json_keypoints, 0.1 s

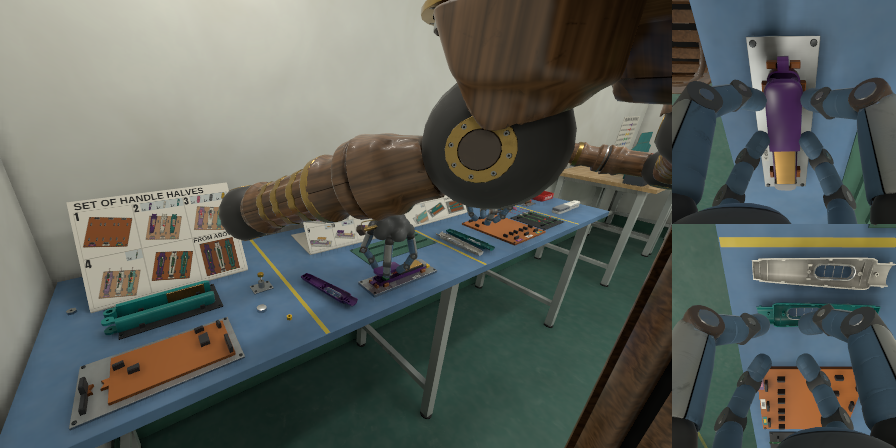R 610 -452 928, 0 0 -100, 80 -60 0, 48, tips 0 -34 179, 34 0 179, 0 34 179, -34 0 179. L 543 18 862, 0 0 -100, 61 79 0, 53, tips 0 37 178, 37 -1 178, 1 -36 178, -37 1 178. Base. Camera -125 494 1339, 84 -38 -39, -40 -91 2
{"right": {"points": [610.7, -452.2, 1048.4, 583.0, -432.0, 928.5, 637.9, -472.8, 928.4], "thumb": [0.0, -34.1, 179.1], "index": [34.3, -0.4, 179.2], "middle": [0.3, 33.9, 179.1], "ring": [-34.0, -0.2, 178.9]}, "left": {"points": [543.3, 18.1, 982.1, 565.2, 46.8, 862.0, 520.7, -11.2, 862.3], "thumb": [0.0, 36.9, 177.8], "index": [36.6, -1.3, 178.1], "middle": [0.9, -35.7, 177.8], "ring": [-37.3, 1.1, 178.1]}, "base": [0.0, 0.0, 0.000]}

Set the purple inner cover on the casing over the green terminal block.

{"right": {"points": [611.0, -452.3, 1048.2, 583.3, -432.1, 928.3, 638.0, -472.8, 928.2], "thumb": [0.0, -34.2, 179.1], "index": [35.1, -0.4, 179.1], "middle": [-0.4, 34.6, 179.1], "ring": [-34.3, -0.5, 178.8]}, "left": {"points": [543.0, 19.0, 970.4, 560.3, 41.8, 850.3, 525.0, -4.3, 850.5], "thumb": [0.0, 32.6, 176.1], "index": [30.5, 4.7, 175.9], "middle": [-4.7, -31.4, 176.3], "ring": [-29.4, -3.7, 175.2]}, "base": [0.2, 0.0, 0.000]}
